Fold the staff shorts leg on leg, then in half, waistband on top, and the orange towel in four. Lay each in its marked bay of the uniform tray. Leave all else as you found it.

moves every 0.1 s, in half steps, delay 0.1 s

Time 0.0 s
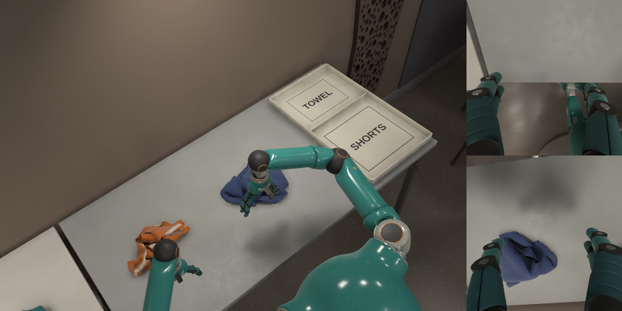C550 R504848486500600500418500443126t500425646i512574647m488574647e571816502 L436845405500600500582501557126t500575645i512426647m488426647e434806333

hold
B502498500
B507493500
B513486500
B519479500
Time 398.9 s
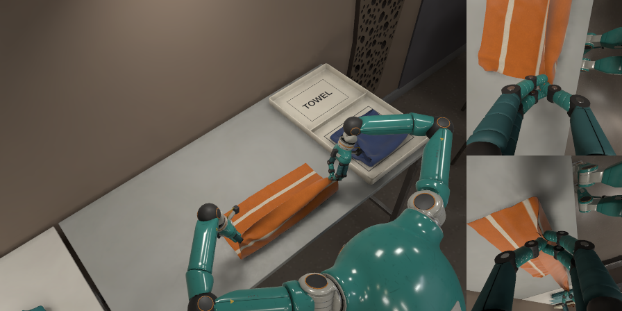C550 R575861521475594476535486407000t500495643i512507645m488503643e664809529 L480859456531594516570489429000t500501643i512497648m488501646e462808371

R490502519 L486504520497498500500
R484506527499504496500 L481508530496498498500
R481508533499506496500 L479510534496498498500
R481510536496506495500 L476512537496496501500
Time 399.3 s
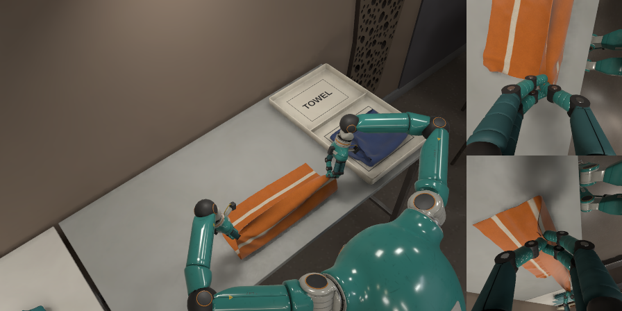C550 R572862526476594476532484407000t500495643i512507645m488503643e659811530 L477861461532594514570487430000t500501643i512497648m488501646e461811378

R481510536496506495500 L476514537496496501500
R479512534499506496500 L476516537496496498500
R478514533499506496500 L477518534496496498500
R478516533499506496500 L477518534496498501500
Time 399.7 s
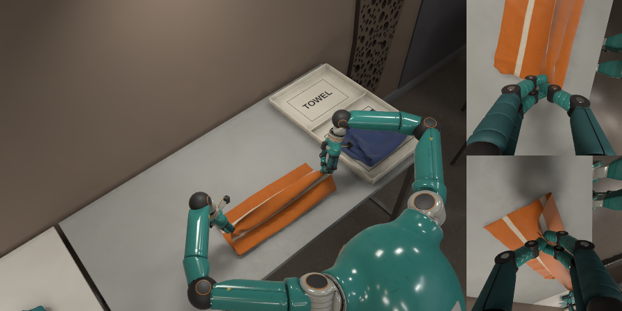C550 R567866534478594474526480406000t500495643i512507645m488503643e653814532 L471865470532594512572484433000t500501643i512497648m488501646e460815388

R478516533499506496500 L477520534496498501500
R480518531498506494500e467502505 L478520533494496500500
R480520528498506494500e464502505 L478522533
R478522530499506496500e469510504 L480526531496496501500
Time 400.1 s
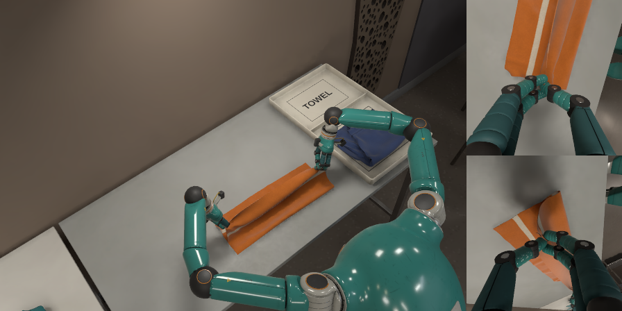C550 R563869540481594473522477405000t500495643i512507645m488503643e645815534 L467868476532594509573481434000t500501643i512497648m488501646e461818397

R480526528499506496500 L480530528496496501500
R481526527499506496500 L480528528496498501500
R483526526499506496500 L480526528497498500500
R484526522499506496500 L483526523497498500500
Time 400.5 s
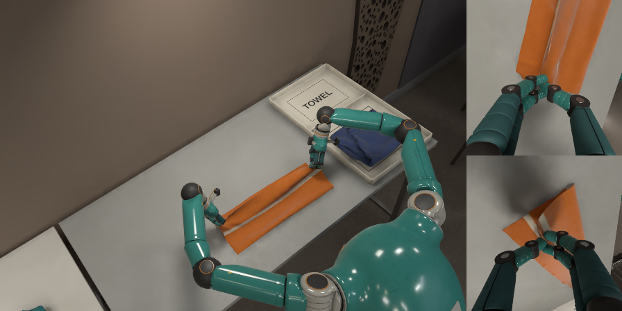C550 R559875546483595472517475405000t500495643i512507645m488503643e638819534 L462875483533594507574479436000t500501643i512497648m488501646e463822406

R487524519499504496500 L486524518496498501500
R491518514 L489518515
R494512511499502498500 L494512511498498501500
L497506505
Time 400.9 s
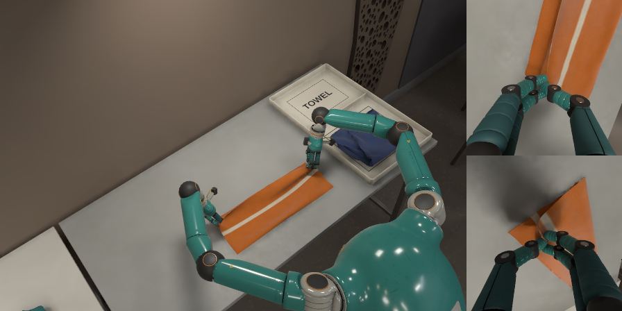C550 R556879549484595471515474405000t500495643i512507645m488503643e633821534 L460879486532595505575478438000t500501643i512497648m488501646e464824412

R498502501 L498502501
hold
R500500500
hold
L500502500
R498502501502504499500 L497504503497500500500
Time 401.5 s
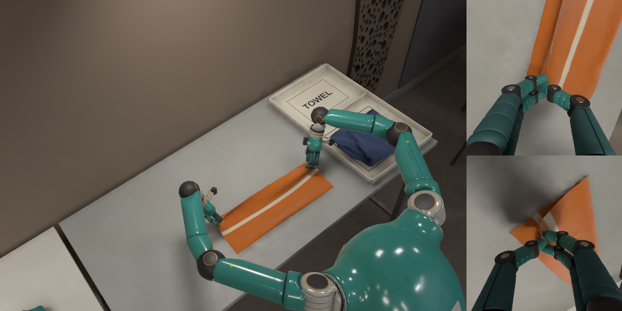C550 R556879549484595472514474405000t500495643i512507645m488503643e633821534 L460879486532595505575478438000t500501643i512497648m488501646e464824412

R495506504503506495500 L495508507494500500500
R494510508503506492500 L494512511494500500500
R494512508503506492500 L492516509492500499500
R495510507502506493500 L494514508492500499500
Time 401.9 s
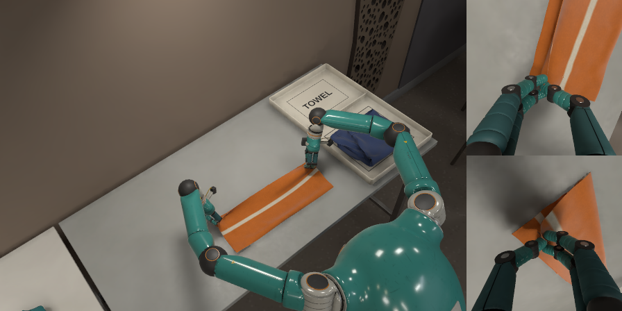C550 R555881551488596474509475404000t500495643i512507645m488503643e630822534 L459882488533594501575474439000t500501643i512497648m488501646e467826417

R495508507502506493500 L495512507494500500500
R497506505503506495500 L495508507496500501500
R497506503 L495506504
hold
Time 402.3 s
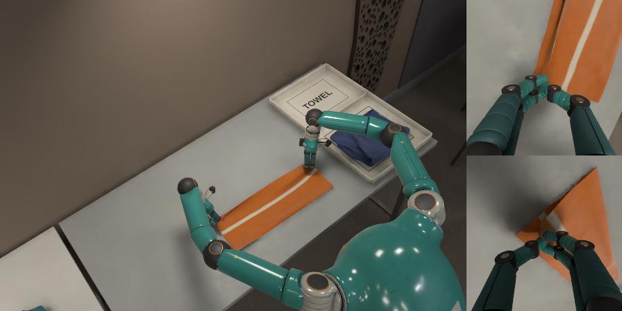C550 R554882552490597476504476403000t500496643i512507645m488503643e627822534 L458883489533594498575473440000t500501643i512497648m488501646e469826422

hold
hold
hold
R500500503499502498500 L497500503t500479486m500518489
R501498504t500509495i500492496m500496498 L495500504t500485491i500517490m500512493
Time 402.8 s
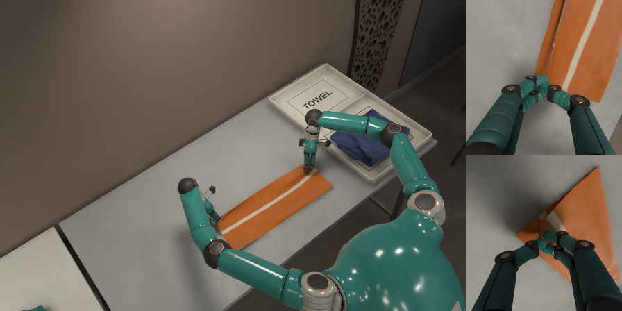C550 R554883552490596476504476403000t500496643i512507645m488503643e627822534 L458884489533595498575473440000t500501643i512497648m488501646e469826422

R500498506t500494501i500504501m500509502 L494498505497502500500t500503499i500500497m500495499
R501498507t500490503i500506502m500510503 L495498504498502501500t500506502i500497499m500493501
R500498506503500500500t500480503i500516502m500520503 L495496504501502504500t500517503i500488499m500484501
R500496506506500500500t500490502i500507501m500509502 L494492505504500507500t500513504i500493499m500487502
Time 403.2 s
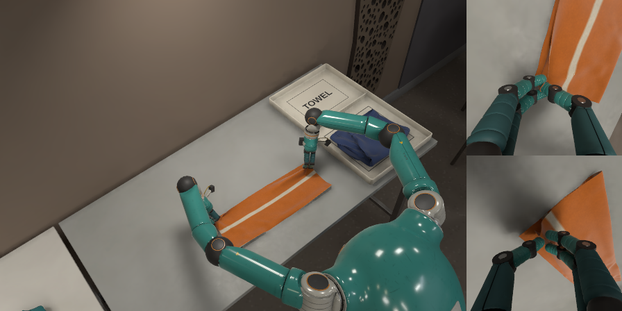C550 R554882553491597477503477403016t500483645i512516647m488516646e626822534 L456883490531595497575474439000t500507643i512491647m488494645e470826424

R500494506507500502500t500488501i500511501m500512501 L495490507505500509500t500524504i500485499m500477502
R500494506507500502500t500486500i500514500m500514500 L497488505505500509500t500521501i500483500m500478501
R500486503506502500500t500486500i500514500m500514500 L497482503504498507500t500518500i500481500m500481500
R500476500506506498500 L497474500501494507500t500510500i500487501m500489500
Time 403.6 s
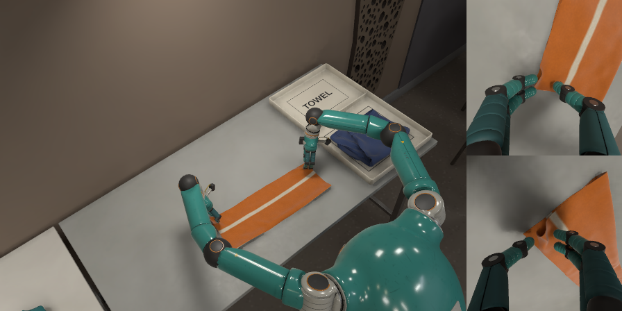C550 R554881555490598481503481402041t500470646i512528647m488528647e628821534 L455880491525597500577480439037t500529646i512476646m488473647e468824422

R499470498506508498500 L500472500498492507500
R499470498506508498500 L500472500498492507500
R500470500506508498500e500478500 L500470500498492507500
R500472500503508497500e503474497 L499472498498494507500
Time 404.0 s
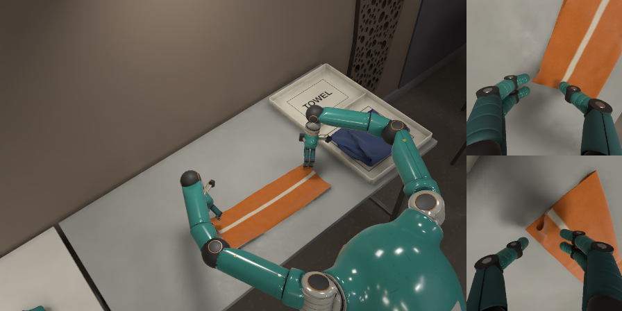C550 R554874554491599486497486401049t500466646i512533647m488533647e628816534 L455874491520598501581484444046t500532646i512469647m488469647e468820420

R500484500502506499500e502486499 L500484500498496504500
L500494500
hold
hold
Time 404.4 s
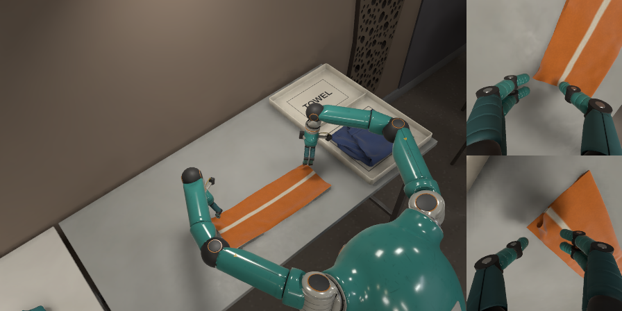C550 R554872555491599487494486401050t500466646i512533647m488533647e628815534 L455872491518598500582485446046t500532646i512469647m488469647e467819420

R502496485502506499500 L507498505498492501500e501490502
R503494470504512499500t500501500i500499500m500499500 L514494509497484503500t500499500i500501500m500501500
R504492459504518499500t500505499i500497499m500497499 L522490513495478504500
R503490449504524499500t500502500i500498500m500498500 L527490516495472504500
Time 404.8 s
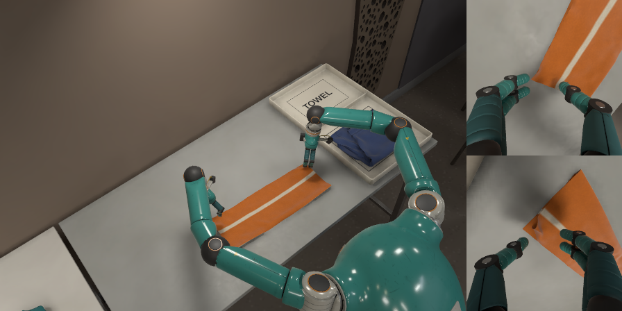C550 R555871549491599490486489402048t500467646i512532647m488532647e631813534 L458871493516599500588486455045t500532646i512469647m488470647e468817421

R499490445506526500500t500504499i500497499m500497499 L531492518495470507500t500499500i500501500
R495490446506524500500t500501500i500499500m500498500 L533492519495470507500t500498500
R493492447506524498500t500503500i500498500m500498500 L534492521495472504500i500501500m500501500
R491496447506524498500t500501501 L535494522495470504500
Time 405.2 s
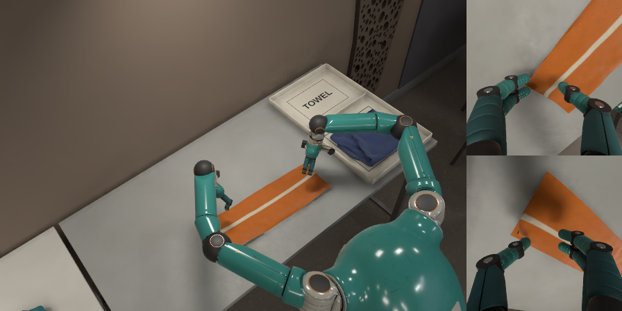C550 R554869536490600498465495407042t500471645i512529646m488529646e634811534 L465869497512599499597488479043t500530646i512470647m488470647e469815423

R486496448504526499500t500503500i500498500m500498500e485486498 L537496524494470505500i500502500m500502500
R482496449504526499500t500500501e478482496 L540496524494470505500t500499500i500501500m500501500
R480498451504524499500t500499500 L542498524495470504500i500502500m500501500
R476500449504522499500t500501500i500500501m500500501 L544498525495470504500t500498499
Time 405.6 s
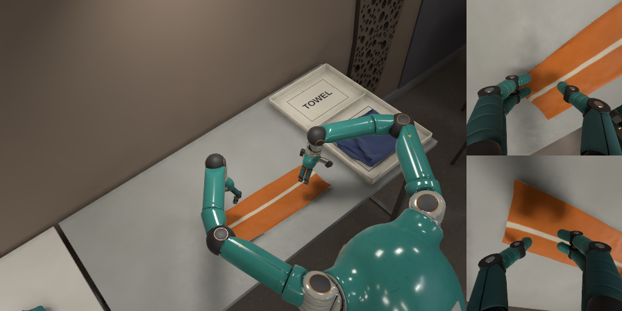C550 R550868527491600503450498413040t500471646i512528646m488528646e629807533 L473868502508600498600492499041t500529646i512471647m488471647e473814429

R473504449503522500500t500500499i500499500m500499500 L548506527495470504500t500499500m500501500
R468500446503522503500i500501500m500501500 L551500530498470504500t500498500
R464502444504520505500i500499500m500499500 L556502530498470504500t500499500i500501500m500501500
R460502442505520503500 L559502533498470504500
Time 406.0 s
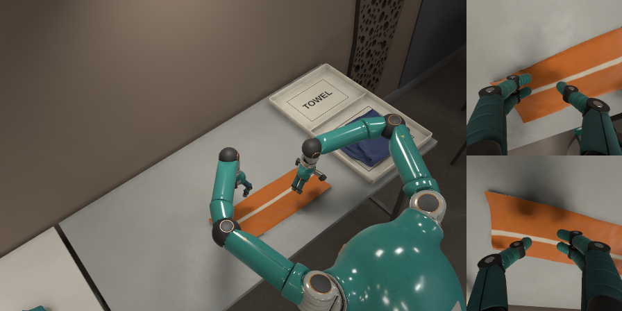C550 R543869515490599508437500423039t500471645i512528646m488528646e620807532 L484869508506600497597495522038t500528646i512472647m488472647e478814435

R458504444504520502500t500504500i500497500m500497500 L560504535498470504500m500501500
R457506445503522503500t500501501i500498500m500498500e437496480 L559506533497470503500m500501500
R454508450503522503500t500503499i500497499m500497499e438496478 L556508533497470503500i500501500m500502500
R453510453503520503500t500499500i500499500m500499500e438498475 L553510533498470504500m500501500
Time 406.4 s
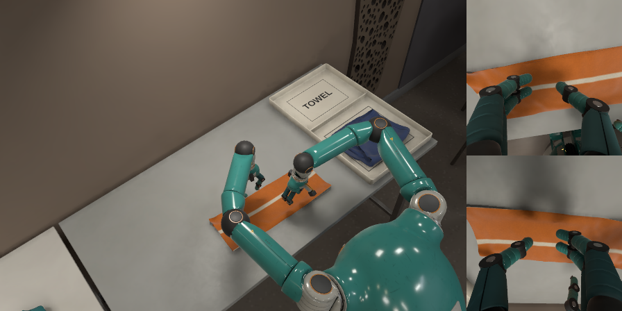C550 R534870503490599512425501434035t500473645i512526646m488526646e607807527 L497870516504600496590498544037t500527646i512473647m488473646e485814444

R458518462503516503500m500501500 L545516530500476503500
R465526472503512503500t500499501i500501501m500501501 L535524522500482500500
R473528481i500501500m500501500 L525528516500488500500
R482524486498504501500 L515526511500494500500
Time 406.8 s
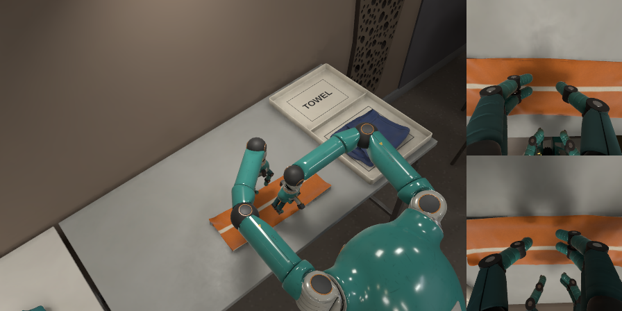C550 R526875497490598515419501441036t500473645i512526647m488526647e597809523 L504875521503600496582500557037t500527646i512474647m488474646e491817449

R492514494 L508516506
hold
hold
hold
R500508500 L499506498501498502500
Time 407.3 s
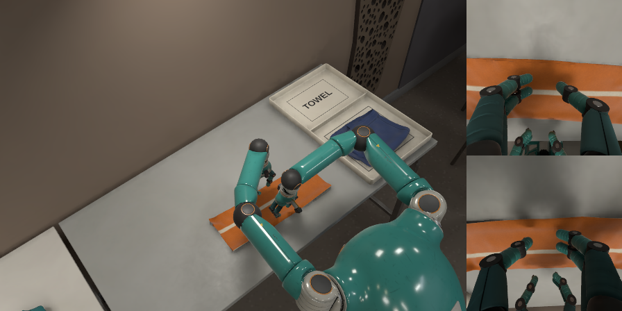C550 R525876496490598514418500442036t500473646i512526646m488526646e596810523 L506877522503600496582500557037t500527646i512474647m488474646e492818450

R500516500 L499514498
R500524500498498501500 L497520497498500501500
R500526500497498503500 L497524497
R500526500 L499522498
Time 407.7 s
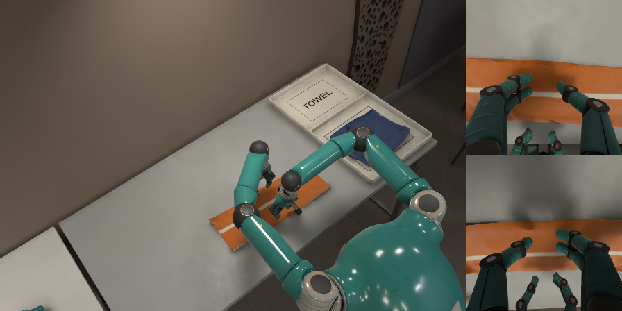C550 R525880496489598514419499442036t500473646i512526646m488526646e596813523 L505880521502600496582501558037t500527646i512474647m488474646e492820450

R500522500498500501500 L499518498
R500516500 L499514498
R500512500498500501500 L499510498498498501500
L500506500
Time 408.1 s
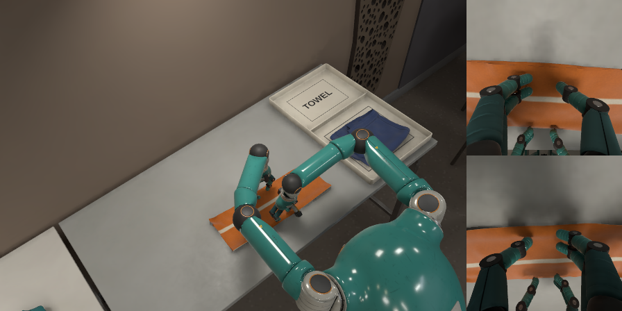C550 R525885496488599512419497442036t500473646i512526646m488526646e596816524 L505884521502600495581501558037t500527646i512474647m488474646e492821450

hold
hold
hold
R500502500 L500502500
R500506500 L500504500
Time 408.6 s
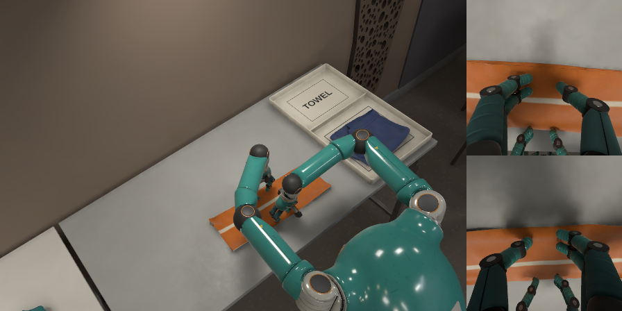C550 R525885496488599512419497442036t500473646i512526646m488526646e596816524 L505884521502600495581502558037t500527646i512474647m488474646e492821450

R500508500 L500508500502502499500
R500508500 L501510502
R500510500 L500508500
R500510500 L500508500
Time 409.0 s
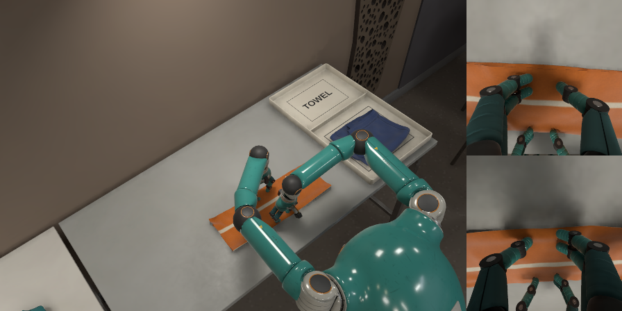C550 R525887496488599512419497442036t500473646i512526646m488526646e596817524 L505886521502600496582501558037t500527646i512474647m488474646e492822450

R500510500 L500510500
R500500500 L500500500
hold
hold
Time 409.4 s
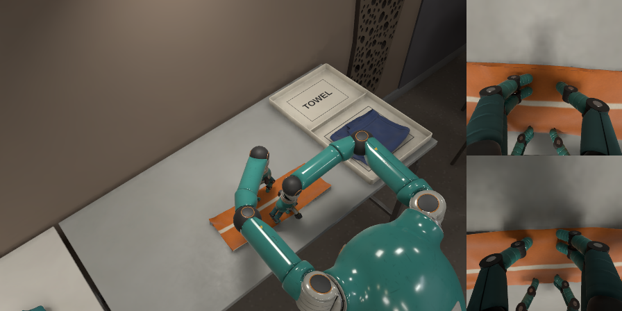C550 R525888496488599512419497442036t500473646i512526646m488526646e596817524 L505886521502600496582501558037t500527646i512474647m488474646e492822450

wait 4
R500502500 L500502500
R498504501 L500504500
R498506501 L500506500
R498508501
L500506500
Rt500501500 L500508500t500499500
Rt500504499i500498500m500498500 Lt500496499i500502500m500502500
Rt500510497i500493498m500493498 Lt500490497i500507498m500507498
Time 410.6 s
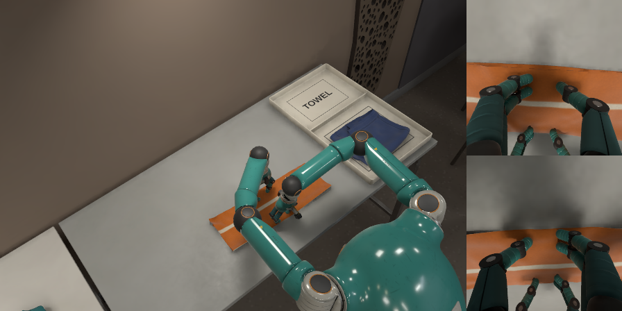C550 R525888496488598512419497442036t500473645i512526646m488526646e596818524 L505886521502600496582501558035t500527645i512474646m488474646e492823450

Rt500517495i500488497m500488497 Lt500484495i500512497m500512497
R501506502t500516495i500487497m500488497 Lt500486495i500512497m500511497
Rt500512496i500489498m500490498 Lt500488496i500510498m500510497
R501504502t500507498i500492499m500493499 L503504500t500493499i500507500m500507499
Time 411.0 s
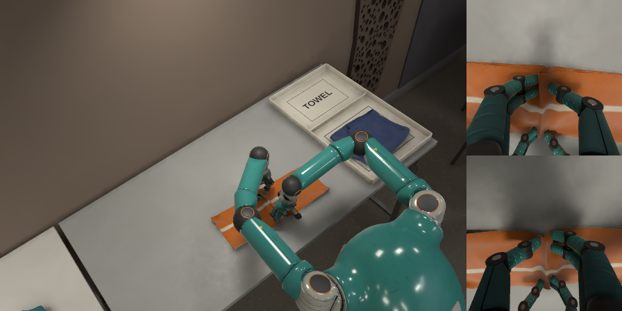C550 R525888496488599512419497442007t500490640i512514643m488514644e596818524 L505887521502600496582501558009t500511640i512486643m488485643e492823450

R500506500t500501501i500497500m500497500 Lt500499501i500503501m500502500
Rt500497503i500500502m500500501 L500506500t500502503i500500502m500499502
Rt500495504i500502503m500502502 Lt500504503
R500506500i500503503m500502502 Li500498502m500498502
Rt500497502i500504503 L500508500t500504502
R501508502t500497502m500501501 Li500497502m500498501
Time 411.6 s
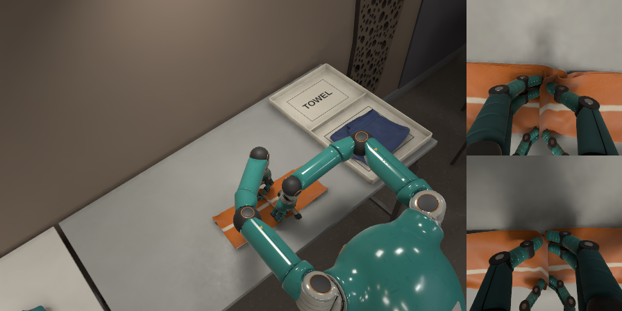C550 R524888496487598512419497442006t500489643i512511644m488514646e596818524 L505887521502600496582501558008t500512643i512488644m488486645e492823450

Rt500496502 Lt500504501m500498501
Rt500494502i500506503m500502501 L500508500t500505501i500496502m500497501
Rt500492502i500507503m500504501 Lt500506502i500494503m500496502
R501506502t500492502i500508503 Lt500506502m500496501
Rt500491502i500509503 Lt500505502i500493503m500495502
Rt500495502i500507503m500499500 L499508498t500503501i500495502m500497501
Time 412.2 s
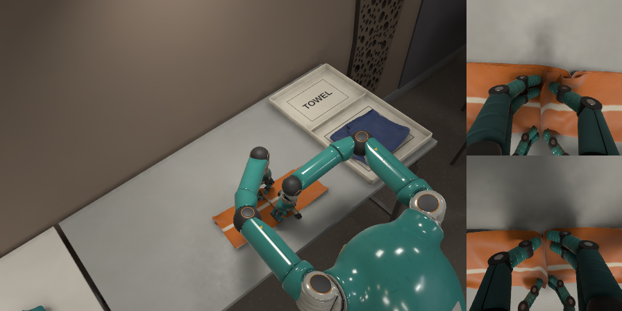C550 R525888496488598512419497442013t500485644i512512644m488517647e596818524 L505887521502600496582501558014t500517645i512487645m488485646e492823450

Rt500499501i500503502 L497508500t500499500i500497501m500500501
Rt500504499i500499500m500495498 L497508500t500494498i500501500m500504499
Rt500509497i500495499m500492497 Lt500490497i500505499m500507498
Lt500491497i500505499m500507498
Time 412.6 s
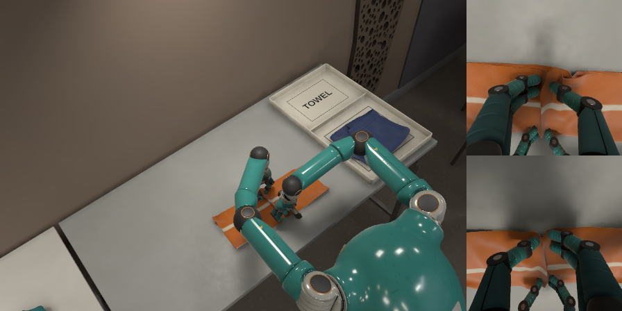C550 R524888496488598512419497442006t500489643i512512644m488512645e596818524 L505887521502600496582501558006t500512643i512489644m488488645e492823450

R500506500t500511496i500492498m500491497 L500506500t500489496i500508498m500509497
Rt500509496i500492498m500492497 Lt500490496i500508498m500509497
R501506502t500509497i500492498 L500506500t500490496
Rm500493498 Lt500490496i500507498m500509497
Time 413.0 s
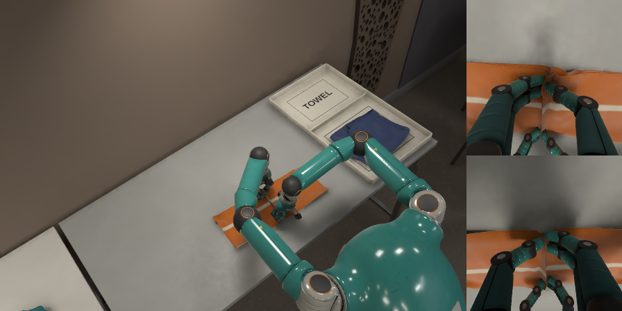C550 R524888496488598512419497442000t500492642i512509644m488509644e596818524 L505887521502600496582501558002t500510643i512492644m488490644e492823450

L500508500t500489495i500507498
R501508502t500509496i500492497m500492497 Lm500509497
Ri500491498m500491497 Li500508498
Rt500510496
hold
Ri500491497
R501508502t500511495i500490497m500490496
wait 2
R501500502 L500498500
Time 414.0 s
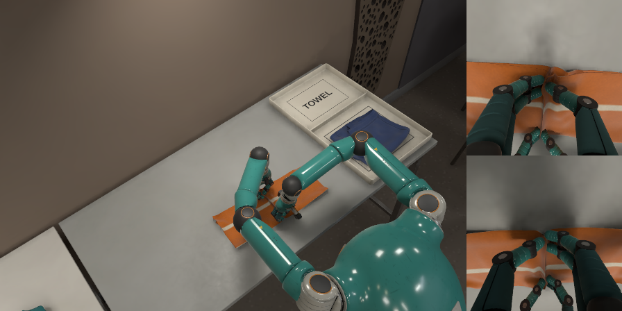C550 R524888496487598512419497442000t500492643i512509645m488509645e596818524 L505887521502600496582501558001t500510643i512492644m488491645e492823450

R501488502 L500488500
R500476500 L498476501t500488495m500509497
R499466498502502499500t500510496i500491496m500492497 L499466498i500508497
R500462497t500505498i500495498m500496499 L499462498i500508497
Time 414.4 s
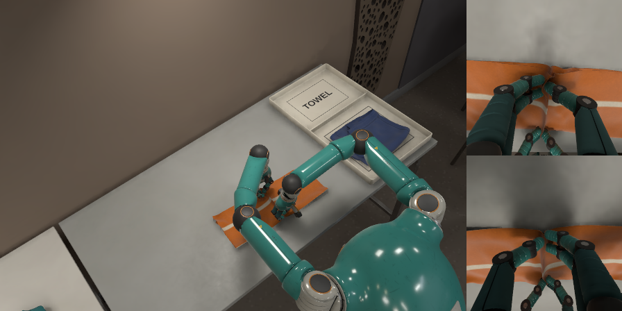C550 R525884496488599512419498442000t500492643i512509646m488508645e596816524 L505882521502600496582501558000t500508643i512493645m488493644e492820450

R499462498502500499500t500503499i500496499m500498500 L500464500t500489495m500508497
R500464500t500504499m500497499 L500464500t500488495i500509497
R500464500502500499500 L500464500i500509496
R502464499 L499464498t500488494i500510496m500509496
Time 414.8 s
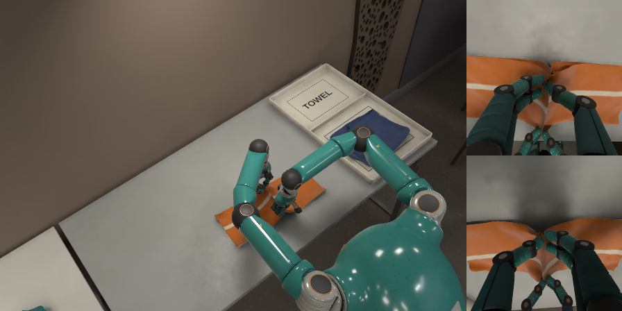C550 R525875496489598513419499442000t500492644i512509646m488508646e596811523 L505874521502600496582501558000t500508644i512493645m488493645e491816449

R502464499500502497500t500505498i500495498m500496498 L499466498t500488494
R500468500 L502470499502500499500m500510496
R499474498 L502474499
R499480498 L500480500
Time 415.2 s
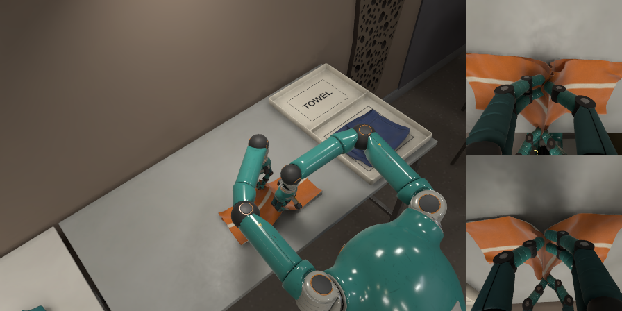C550 R525868495490599514418500443000t500492644i512509646m488508646e596808522 L505867520503600496582500558000t500508644i512493645m488493645e491813449

R500486500502500499500m500496499 L498486501t500487494
R500494500
L500498500
Li500511496
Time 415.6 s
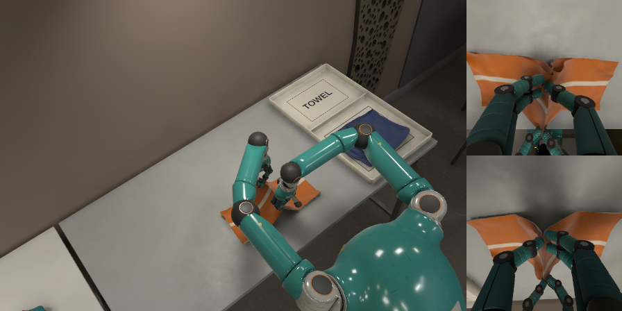C550 R525866495491599514418501443000t500492644i512509646m488508646e596806522 L505865520503600496582500558000t500507644i512493645m488493645e491812449

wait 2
Li500511495
R500498500e502490499 Lm500511496
R500490500 L500490500
R500476500 L500478500501500502500
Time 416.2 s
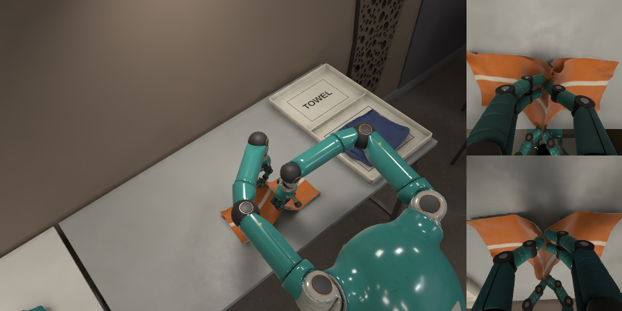C550 R524866495491599514418501443000t500492644i512509646m488508646e596805522 L505865520503600496582500558000t500508644i512493646m488493645e491811449

R502464499501500502500 L500464500t500486493
R502454499 L502454499
R503452497 L502450499501500502500
R502452499 L502452499
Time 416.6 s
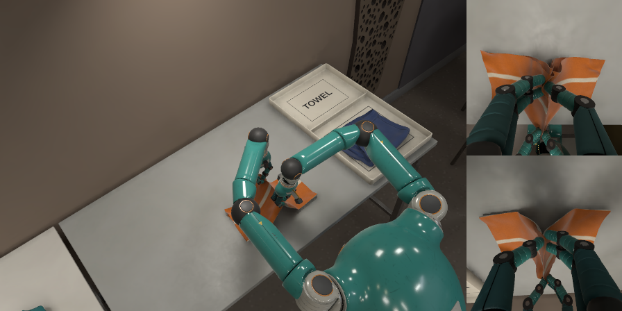C550 R525858495490598515418500443000t500492644i512509646m488508646e597800521 L505857520502600497582500558000t500508644i512493646m488494646e492807448

R502452499501500502500 L502452499
R500452497 L502452499
R502452496 L502452499501498502500
R502452496 L502452496
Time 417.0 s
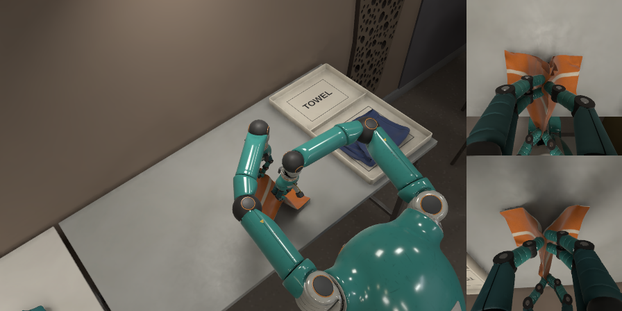C550 R525847495489598515418500443000t500492644i512509646m488508646e597795520 L505846520501600498582500558000t500508644i512493646m488494646e494801448

R503452495e505468490 L502452496
R503452495 L502452496
R503450492 L503452495
R503452492500498500500 L503454492
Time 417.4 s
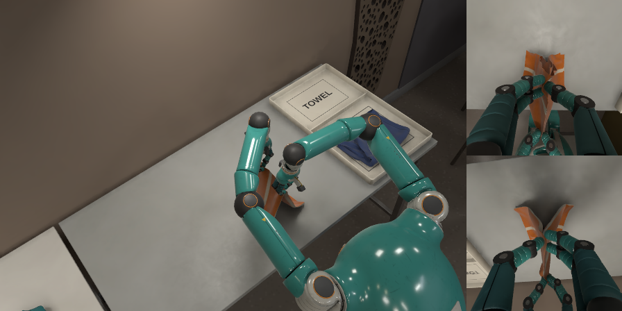C550 R526837494489598515418500443000t500492644i512508646m488508646e598789518 L506836519501600498581500558000t500508644i512493646m488494646e496796448

R502458490 L501458492
R502466493m500495498 L501464492
R502474493 L502474496
R502480496 L502482496
